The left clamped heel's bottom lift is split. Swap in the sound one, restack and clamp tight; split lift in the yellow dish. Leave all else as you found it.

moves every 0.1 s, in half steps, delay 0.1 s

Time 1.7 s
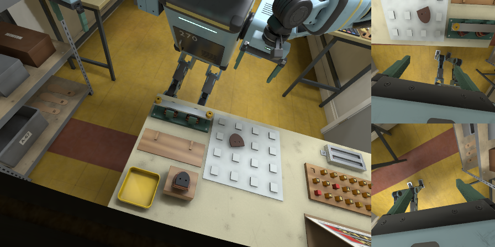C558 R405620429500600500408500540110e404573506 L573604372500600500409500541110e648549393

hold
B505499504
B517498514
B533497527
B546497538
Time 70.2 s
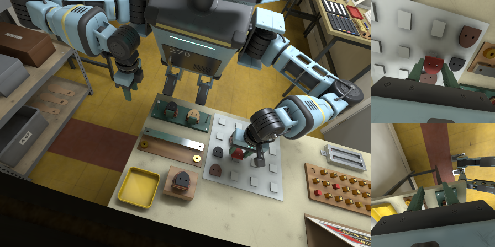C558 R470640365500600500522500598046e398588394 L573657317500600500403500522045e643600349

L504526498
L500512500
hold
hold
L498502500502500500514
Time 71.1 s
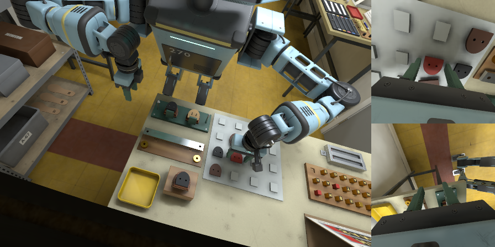C558 R470640365500600500522500598046e398588394 L573662316500600500402500522059e643603349

L500482500
L496464502
L490442509
L475430521
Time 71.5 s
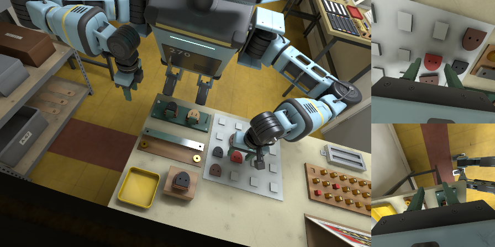C558 R470640365500600500522500598046e398588394 L573656317500600500403500522059e643601349

L458432540e479468483
L441448557e467466476
L430466568
L424482570498500500500
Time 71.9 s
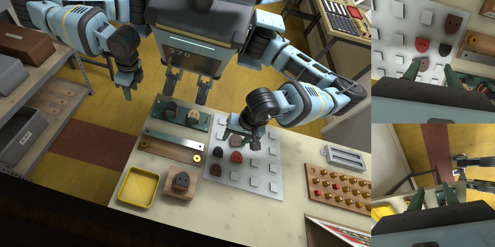C558 R470639365500600500522500598046e398588394 L563643327500600500403500522059e639595346

L426498572
L424500574
L422500574e420486462
L426502570e416486467
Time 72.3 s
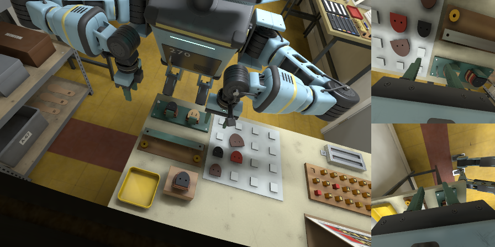C558 R470640365500600500522500598046e398588394 L546642343500600500403500522059e625593338

L431506564e416492473
L443516555e427502478
L462532536e449512487
L481544519e473524491
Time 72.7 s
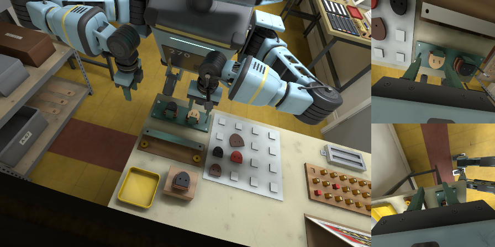C558 R470640365500600500522500598046e398588394 L532645356500600500403500522059e607591332

L492548506e488524497
L500544502
L500530500
L502520500
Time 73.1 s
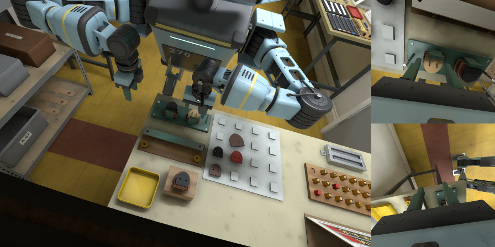C558 R470640365500600500522500598046e398588394 L531654358500600500402500522059e603595330

hold
L500500500
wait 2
L500500500500500500484
hold
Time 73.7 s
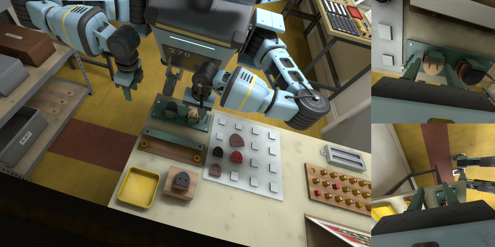C558 R470640365500600500522500598046e398588394 L531655358500600500402500522059e603597330

hold
hold
L500484500
L500454498500500500492
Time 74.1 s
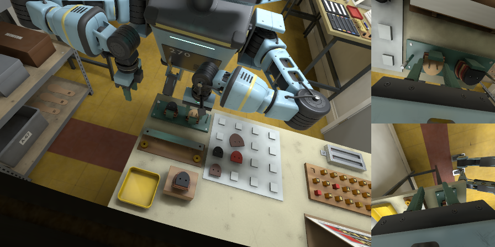C558 R470640365500600500522500598046e398588394 L531655358500600500402500522048e603597330

L504440492
L511450483
L522472465
L535488444
